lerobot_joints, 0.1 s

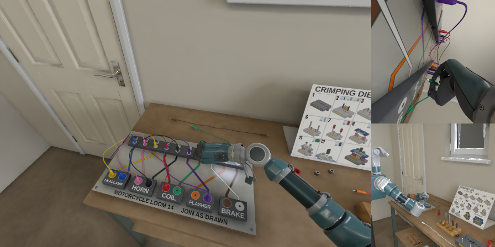R joints 41 39 -58 101 105 -39 -125, 528 58 915, 67 58 -46, -64 77 4, 0, tips 18 35 106, 19 55 108, 6 45 62, -10 43 56, -22 42 51. Torso joints 705. Base. Camera 133 17 1431, 70 18 -69, 24 -97 0
{"j1.pos": 41.5, "j2.pos": 38.6, "j3.pos": -57.8, "j4.pos": 100.7, "j5.pos": 104.5, "j6.pos": -38.6, "j7.pos": -125.5, "grip.pos": 0, "thumb_x.pos": 17.5, "thumb_y.pos": 35.2, "thumb_z.pos": 106.0, "index_x.pos": 18.7, "index_y.pos": 54.7, "index_z.pos": 108.2, "middle_x.pos": 6.4, "middle_y.pos": 44.7, "middle_z.pos": 62.3, "ring_x.pos": -10.3, "ring_y.pos": 42.8, "ring_z.pos": 56.0, "little_x.pos": -22.2, "little_y.pos": 42.0, "little_z.pos": 50.9, "t1.pos": 705.0, "forward.pos": 0.0, "left.pos": 0.0, "turn_left.pos": 0.0}

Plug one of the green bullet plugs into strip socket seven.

{"j1.pos": 40.7, "j2.pos": 38.6, "j3.pos": -57.8, "j4.pos": 100.4, "j5.pos": 104.5, "j6.pos": -38.2, "j7.pos": -125.6, "grip.pos": 0, "thumb_x.pos": 17.9, "thumb_y.pos": 40.3, "thumb_z.pos": 103.2, "index_x.pos": 19.4, "index_y.pos": 49.7, "index_z.pos": 105.4, "middle_x.pos": 6.4, "middle_y.pos": 44.7, "middle_z.pos": 62.3, "ring_x.pos": -10.6, "ring_y.pos": 42.2, "ring_z.pos": 55.6, "little_x.pos": -21.8, "little_y.pos": 42.0, "little_z.pos": 50.9, "t1.pos": 705.1, "forward.pos": 0.0, "left.pos": 0.0, "turn_left.pos": 0.0}
